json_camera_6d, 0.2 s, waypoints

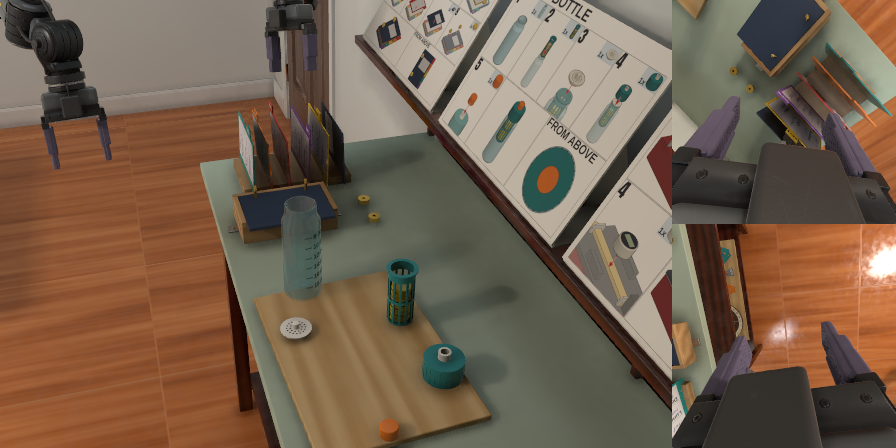R -463 -122 1432, 12 95 27, -93 20 -30, 80. L -92 -334 1660, 5 98 22, -75 -10 65, 94. Base. Camera 920, 0 -84 -55
{"right": {"position": [-0.463, -0.122, 1.432], "rotation": [0.338, 0.222, -0.915, -0.934, 0.201, -0.296], "gripper": 0.080}, "left": {"position": [-0.092, -0.334, 1.660], "rotation": [-0.661, 0.195, -0.725, -0.749, -0.105, 0.655], "gripper": 0.094}, "base": [0.000, 0.000, 0.000]}

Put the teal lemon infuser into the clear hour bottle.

{"right": {"position": [-0.463, -0.121, 1.432], "rotation": [0.338, 0.222, -0.915, -0.934, 0.201, -0.296], "gripper": 0.080}, "left": {"position": [-0.091, -0.334, 1.660], "rotation": [-0.661, 0.196, -0.725, -0.749, -0.104, 0.654], "gripper": 0.094}, "base": [0.011, -0.012, 0.049]}
